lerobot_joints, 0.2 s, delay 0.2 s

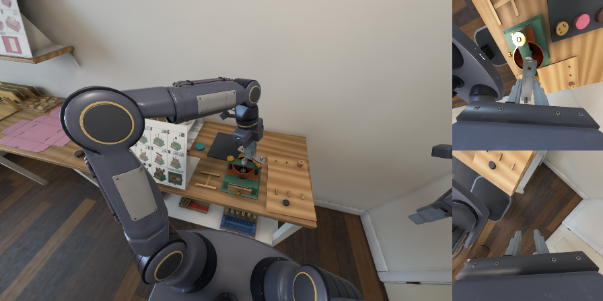R joints 4 -15 -14 98 -23 89 -59, 273 -409 281, 0 0 -100, 64 -77 0, 26. L joints -26 24 6 88 -5 76 99, 407 15 230, -11 -22 -97, 91 -42 -1, 23. Torso joints 497. Base. Camera 47 18 657, 63 16 -76, 24 -97 0
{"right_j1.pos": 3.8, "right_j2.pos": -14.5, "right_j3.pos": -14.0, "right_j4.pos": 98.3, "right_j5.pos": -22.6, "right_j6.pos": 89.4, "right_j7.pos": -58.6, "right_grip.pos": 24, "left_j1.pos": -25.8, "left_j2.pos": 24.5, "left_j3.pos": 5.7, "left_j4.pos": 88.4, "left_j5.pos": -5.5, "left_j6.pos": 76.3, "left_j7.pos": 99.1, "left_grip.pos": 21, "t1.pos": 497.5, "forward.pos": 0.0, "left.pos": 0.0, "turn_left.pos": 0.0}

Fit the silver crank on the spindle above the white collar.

{"right_j1.pos": 3.8, "right_j2.pos": -14.5, "right_j3.pos": -14.0, "right_j4.pos": 98.3, "right_j5.pos": -22.6, "right_j6.pos": 89.4, "right_j7.pos": -58.6, "right_grip.pos": 24, "left_j1.pos": -31.1, "left_j2.pos": 24.1, "left_j3.pos": 1.5, "left_j4.pos": 90.9, "left_j5.pos": -5.4, "left_j6.pos": 69.0, "left_j7.pos": 122.8, "left_grip.pos": 0, "t1.pos": 497.5, "forward.pos": 0.0, "left.pos": 0.0, "turn_left.pos": 0.0}
